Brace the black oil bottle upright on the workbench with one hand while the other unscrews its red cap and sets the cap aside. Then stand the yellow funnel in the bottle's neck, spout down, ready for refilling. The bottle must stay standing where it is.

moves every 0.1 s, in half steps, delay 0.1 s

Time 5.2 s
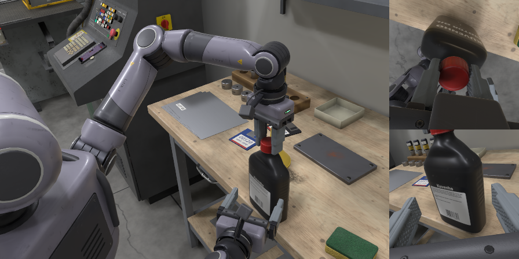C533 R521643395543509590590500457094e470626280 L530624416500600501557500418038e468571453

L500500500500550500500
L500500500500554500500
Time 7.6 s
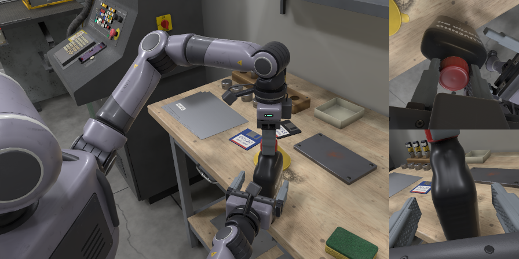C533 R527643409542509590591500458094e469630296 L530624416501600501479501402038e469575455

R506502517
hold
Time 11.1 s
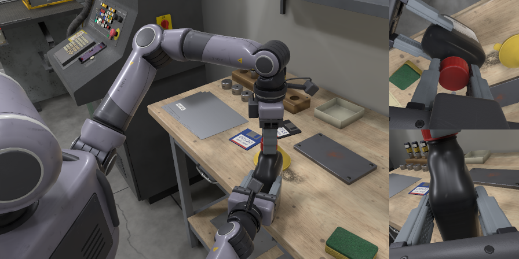C533 R528643411542509590591500458055e469631299 L530623416500600500489500599038e467569452

L502498499500398500500e500500500
L500498500500396500500e499498498
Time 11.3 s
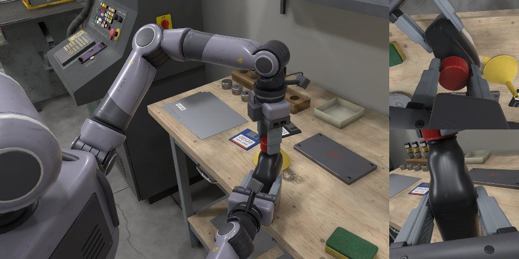C533 R528643411542509590591500458055e469631299 L530623416500600500453500588038e467569452

L500498500500396500500e499500498
L500498500500396500500e501504502
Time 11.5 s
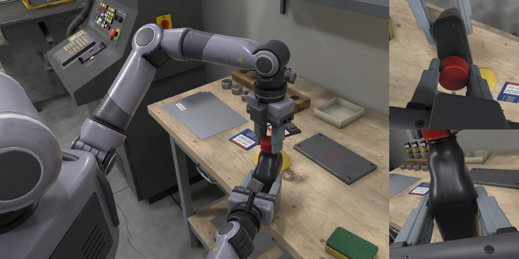C533 R528643411542509590591500458055e469631299 L530623416500600500423500564038e467569452

L502498499500396500500e502500499
L502496499500396500500e502498499
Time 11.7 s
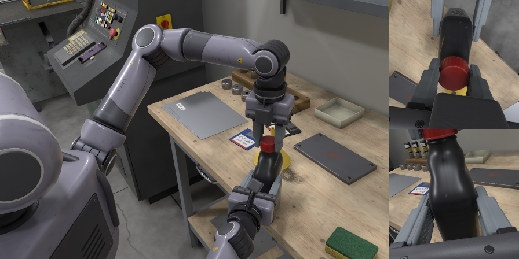C533 R528643411542509590591500458055e469631299 L530623416500600501404500530038e467569452

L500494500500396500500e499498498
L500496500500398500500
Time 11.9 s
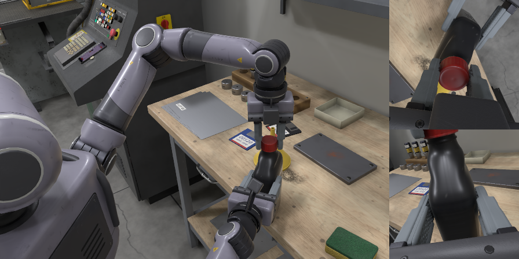C533 R527643411542509590591500458055e469631299 L530622416501600500400501491038e467569452

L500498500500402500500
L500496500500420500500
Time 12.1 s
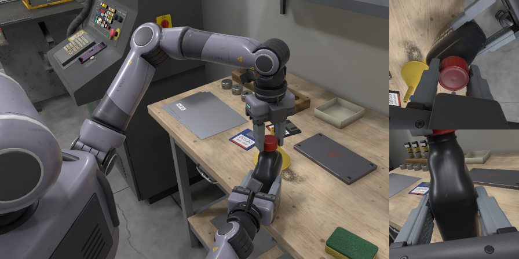C533 R527643411542509590591500458055e469631299 L530622416501600501410501456038e466567450

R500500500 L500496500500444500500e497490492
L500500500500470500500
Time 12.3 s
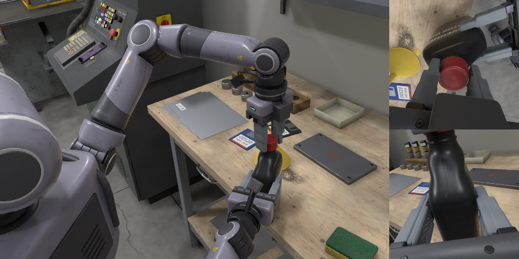C533 R527643411542509590591500458055e469631299 L530622416501600501423501437039e465566449

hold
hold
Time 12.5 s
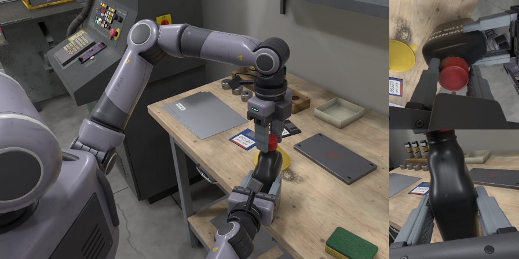C533 R527643411542509590591500458055e469631299 L530622416501600500426501433039e465566449

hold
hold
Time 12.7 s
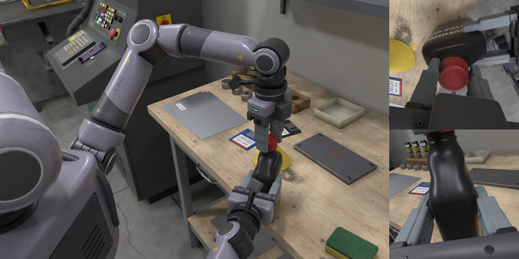C533 R527643411542509590591500458055e469631299 L530622416501600500425501433040e465566449

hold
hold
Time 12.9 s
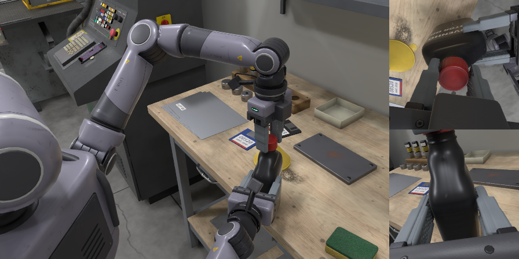C533 R527643411542509590591500458055e469631299 L530622416501600501425501433040e465566449

L500504500
L498506501500500500510
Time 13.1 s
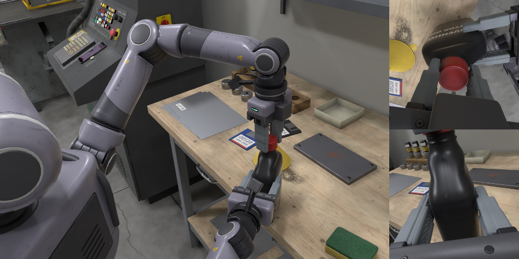C533 R527643411542509590591500458055e469631299 L530622416501600501425501434038e465566449

hold
L500502500
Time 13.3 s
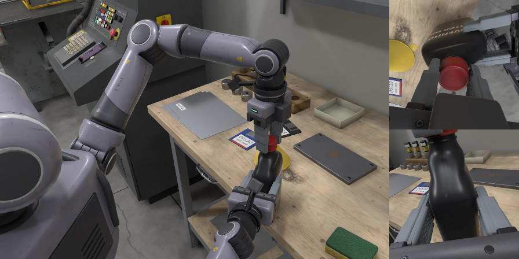C533 R527643411542509590591500458055e469631299 L530623416501600500425501433038e465566449

hold
L500500500500500500460
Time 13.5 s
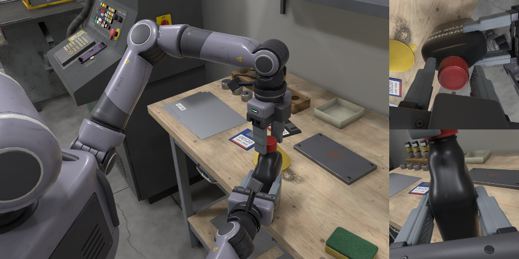C533 R527643411542509590591500458055e469631299 L530623416501600500425501433048e465566449

L500500500500500500460
L500500500500500500460
hold
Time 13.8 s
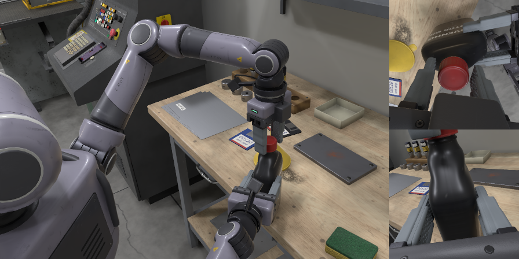C533 R527643411542509590591500458055e469631299 L530623416501600500425501433048e465566449

hold
L500500500500500500490
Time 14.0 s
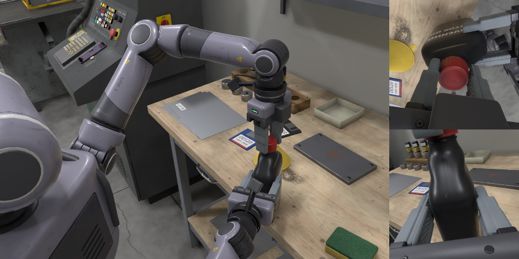C533 R527643411542509590591500458055e469631299 L530623416501600500425501433038e465566449

L500500500500500500490
L500500500500500500490
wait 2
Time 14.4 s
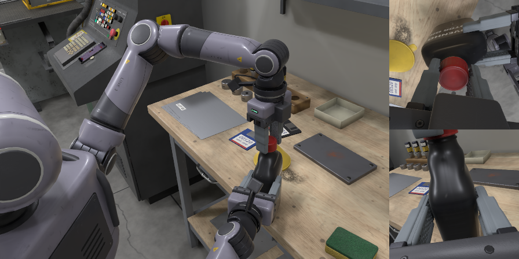C533 R527643411542509590591500458055e469631299 L530623416501600500425501433038e465566449

hold
hold
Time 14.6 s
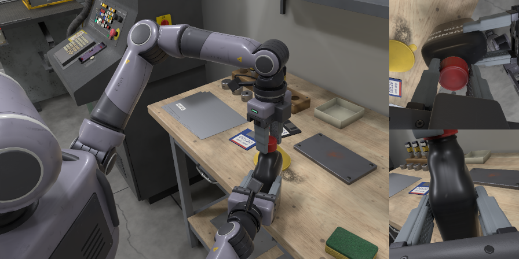C533 R527643411542509590591500458055e469631299 L530623416501600500425501433038e465566449

hold
L500494500
L500490500
L500488500
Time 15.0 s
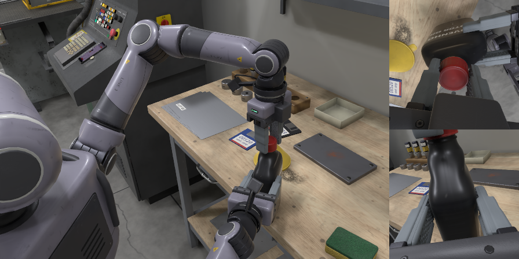C533 R527643411542509590591500458055e469631299 L530623416500600500425501433038e465566449

hold
hold
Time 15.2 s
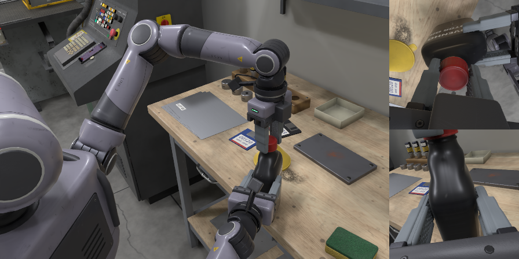C533 R527643411542509591591500458055e469632299 L530622416501600500425501433038e465565449

hold
hold
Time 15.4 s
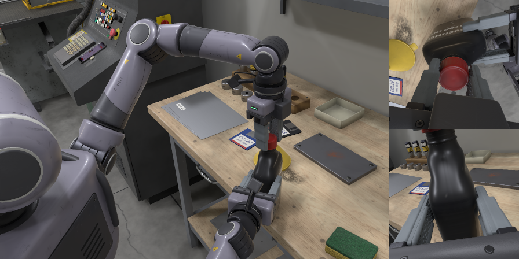C533 R527643411542509590591500458055e469631299 L530621416501600500425501433038e465565449

hold
L500494500
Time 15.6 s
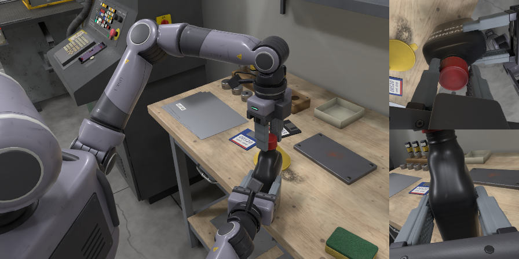C533 R527643411542509590591500458055e469631299 L530621416501600500425501433038e465565449

L500486500
L504474502
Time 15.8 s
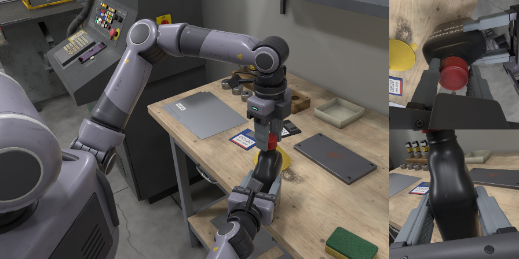C533 R527643411542509590591500458055e469631299 L530620416501600500425501433038e465565449

L509464506500504500500
L526462522500518500500
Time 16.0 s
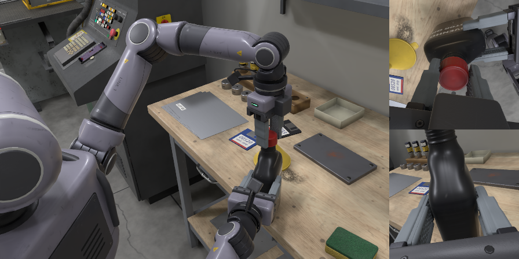C533 R527643411542509590591500458055e469631299 L530617417501600500425501434038e465564448

L541470538500538500500
L549490544500562500500
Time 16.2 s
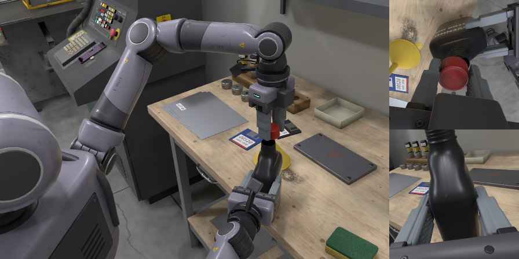C533 R527643411542509590591500458055e469631299 L534613419501600500419501441038e468565446

L549514544500580500500
L546536542500588500500
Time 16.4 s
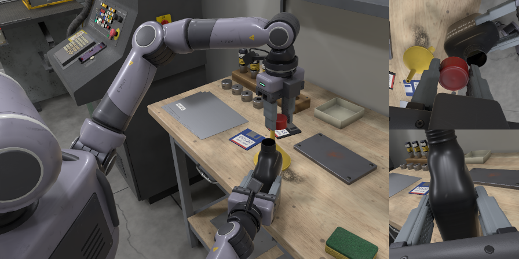C533 R527643411542509590591500458055e469631299 L539612424500600500407500464038e472569446

L542552540499590498500e533546515
L539566535501588497500
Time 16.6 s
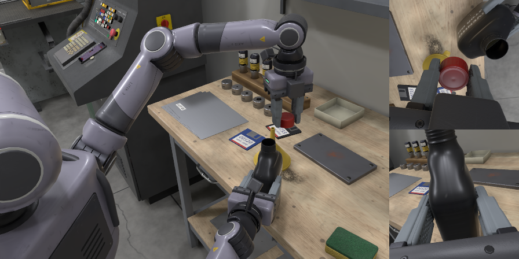C533 R527643411542509590591500458055e469631299 L544617429500600500400500496038e476574447

L534578531501584497500
L527590523499580498500
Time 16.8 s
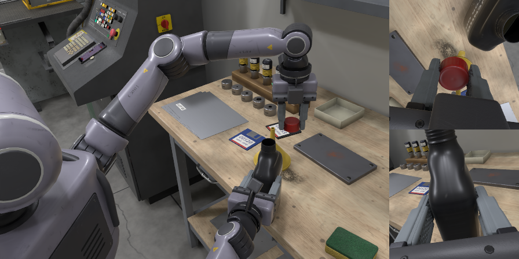C533 R527643411542509590591500458055e469631299 L548625432500600500404500528038e478578449

L522598519500578500500
L516606514500566500500
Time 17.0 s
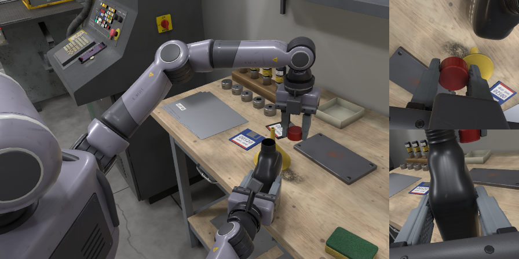C533 R527643411542509590591500458055e469631299 L551635435500600499417500556038e481583450

L511612510499550498500
L504614507499530498500e511548517
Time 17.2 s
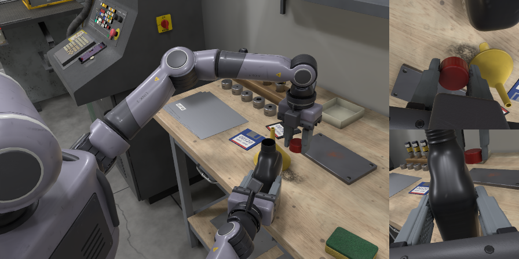C533 R527643411542509590591500458055e469631299 L552647436500600499432500573038e482588452

L502606503500514500500e512546511
L501588502
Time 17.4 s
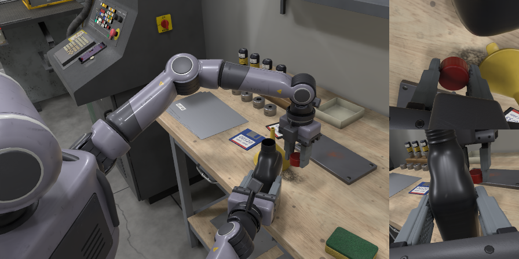C533 R527643411542509590591500458055e469631299 L553660437500600499439500579038e484593453

L500564500
L498542501e506506494
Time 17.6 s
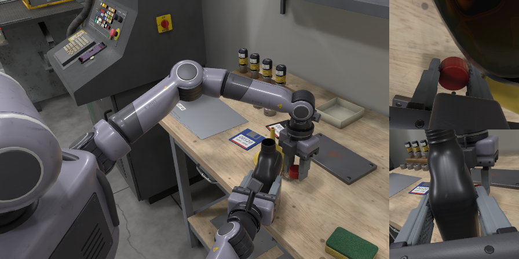C533 R527643411542509590591500458055e469631299 L553668437500600499440500580038e485596453

L500526500e504498491
L502514499
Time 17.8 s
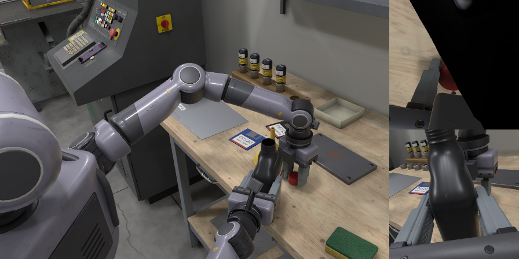C533 R527643411542509590591500458055e469631299 L553672437500600499440500580038e486596452

L500510500500500500524
L500506500
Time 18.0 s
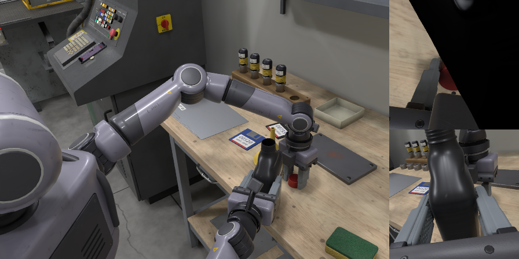C533 R527643411542509590591500458055e469631299 L553674437500600499440500580038e486596452

hold
hold
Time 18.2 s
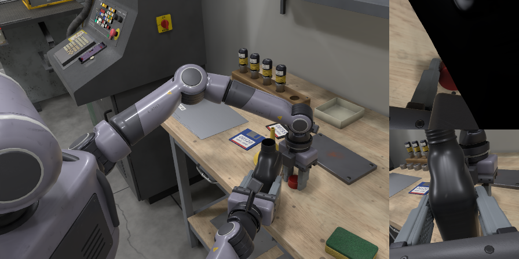C533 R527643411542509590591500458055e469631299 L553674437500600499440501580039e486596452

hold
hold
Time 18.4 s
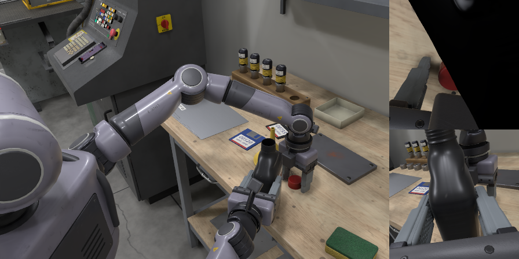C533 R527643411542509590591500458055e469631299 L553674437500600499440501580062e486596452

hold
hold
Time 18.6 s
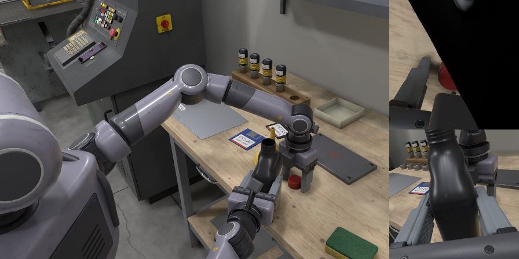C533 R527643411542509590591500458055e469631299 L553674437500600499440501580062e486596452

L500490500
L500476500501500497500
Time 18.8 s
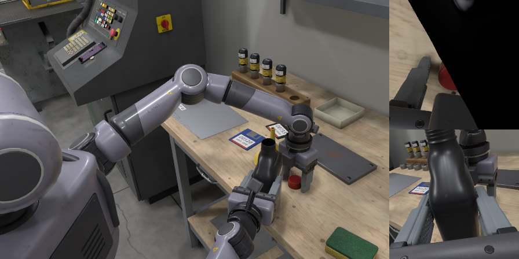C533 R527643411542509590591500458055e469631299 L553674437500600499440501580062e486596452

L500460500
L500444500500502500500
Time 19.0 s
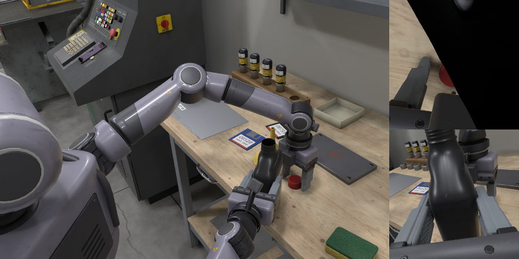C533 R527643411542509590591500458055e469631299 L553671437501600499440501580062e484594452

L499418498500508500500
L498396497500520500500
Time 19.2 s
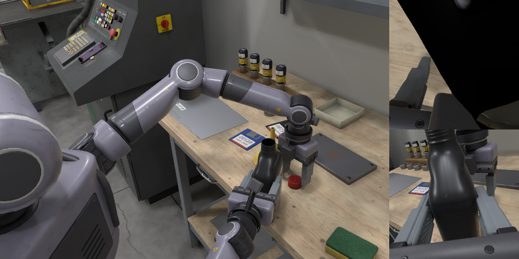C533 R527643411542509590591500458055e469631299 L553664437501600499441501581062e483591452

L495390496500542500500
L493394493501562502500
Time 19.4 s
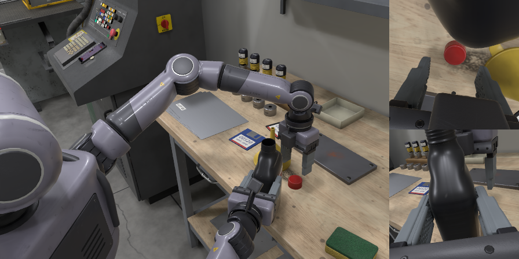C533 R527643411542509590591500458055e469632299 L552652437501600499449501586062e481586452

L491404489501574502500
L486412485500582500500e491480496
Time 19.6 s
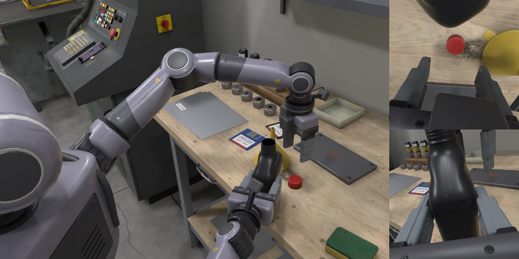C533 R527643411542509590591500458055e469632299 L551640436501600500473501596062e480583451

L480420484498586501500e488484500
L477428482500588500500e490482499
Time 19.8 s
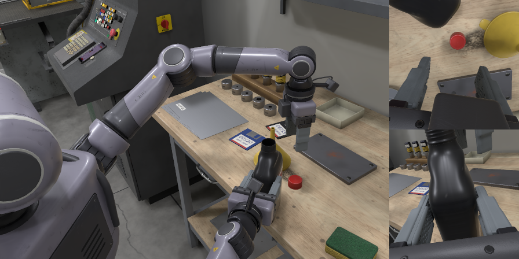C533 R527643411542509590591500458055e469632299 L550631434501600499504501600062e479581451

L474434474500588500500
L469442470500588500500
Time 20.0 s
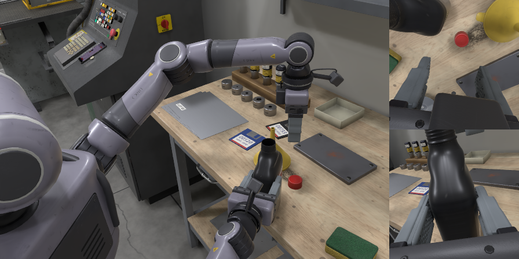C533 R527643411542509590591500458055e469632299 L547623432500600499537500593062e477579451

L465454468500590500500
L463464467500590500500
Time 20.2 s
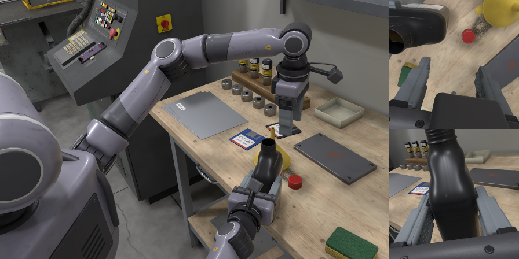C533 R527643411542509590591500458055e469632299 L543617428500600500565500576062e476577451

L459474465500590500500e487498513
L457488461500586500500e489504516
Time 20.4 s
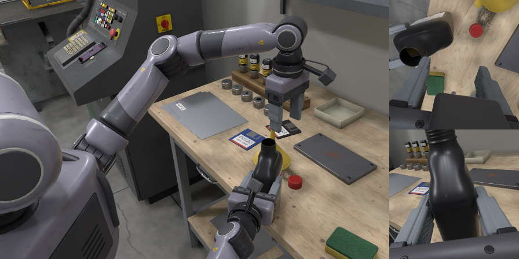C533 R527643411542509590591500458055e469632299 L539614425500600500587500550062e474577452

L455516460499564503500
L460538464499536503500
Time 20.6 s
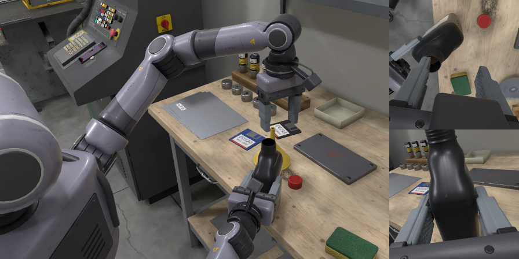C533 R527643411542509590591500458055e469632299 L534613420500600500598500521062e473577454

L473544477498514501500
L489536490
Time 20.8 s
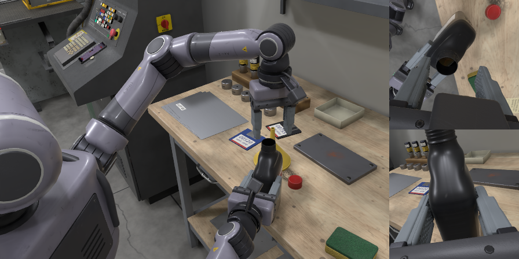C533 R527643411542509590591500458055e469631299 L530618417499600500599501511062e472579456

L498528497
L500520500
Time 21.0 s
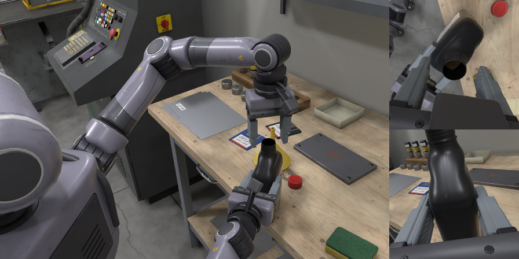C533 R527643411542509590591500458055e469631299 L529621416499600500599501511062e472580457

L500510500500500500500
hold
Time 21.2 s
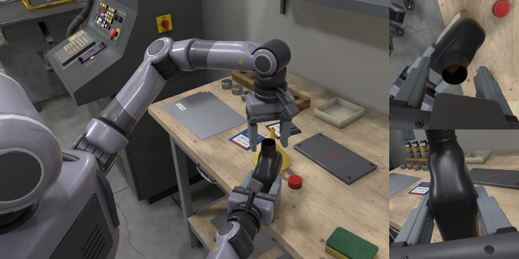C533 R527643411542509590591500458055e469631299 L529623416499600500599501511062e472580458

L500500500
hold
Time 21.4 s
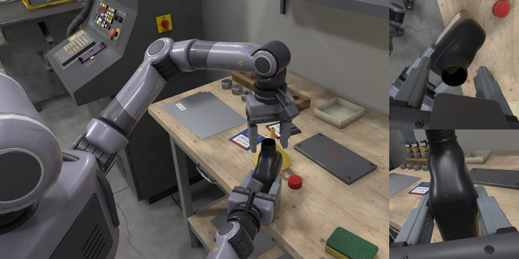C533 R527643411542509590591500458055e469631299 L529623416499600500599501511062e472580458

L500500500500500500488
L498500501
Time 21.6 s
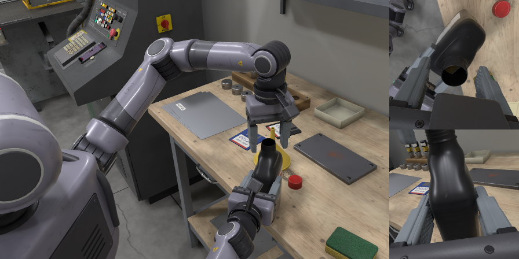C533 R527643411542509590591500458055e469631299 L529623416499600500599501511062e472580458

L498500501500500500466
hold
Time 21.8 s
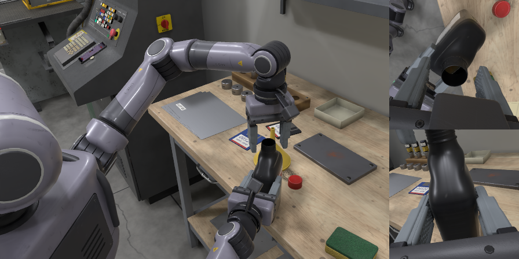C533 R527643411542509590591500458055e469631299 L529623416499600500599501511062e472580458

hold
hold
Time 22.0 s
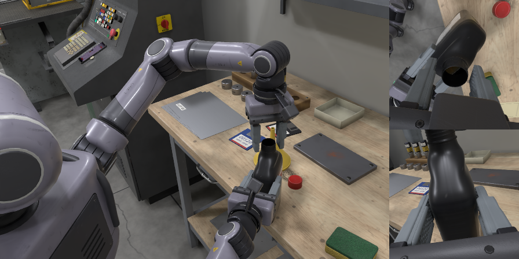C533 R527643411542509590591500458055e469631299 L529623416500600500599500511033e472580458

R502500499501500502539
L497498499500500500494
